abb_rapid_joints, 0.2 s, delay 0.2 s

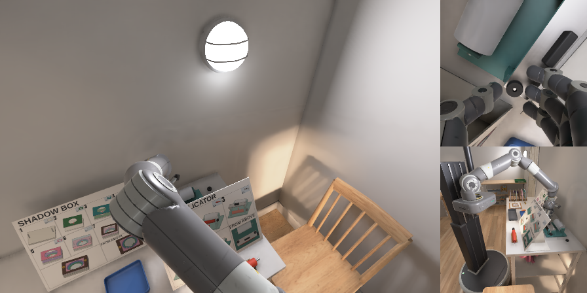R joints -58 62 -35 79 24 60 116, 584 377 96, -1 0 -100, -52 -85 1, 32, tips 0 -28 176, 30 26 178, 0 27 178, -30 26 178. Torso joints 858. Base. Camera 25 156 938, 77 -1 -64, -1 -100 0
MoveAbsJ [-57.6,62.3,-35.2,79.4,24.4,60.4,116.2], vmax, fine, tool0;
g_MoveTo 32.1;
Set_thumb [0.0,-28.5,176.1];
Set_index [30.3,26.4,178.1];
Set_middle [0.0,27.0,178.1];
Set_ring [-30.3,26.4,178.0];
Set_torso [858.4];
Set_base [0.0,0.0,0.0];

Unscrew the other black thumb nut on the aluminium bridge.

MoveAbsJ [-58.8,63.1,-37.3,79.5,26.5,61.2,124.2], vmax, fine, tool0;
g_MoveTo 31.5;
Set_thumb [0.0,-28.4,176.2];
Set_index [30.3,26.2,178.2];
Set_middle [0.0,26.6,178.0];
Set_ring [-30.3,26.2,178.2];
Set_base [0.1,0.0,0.0];
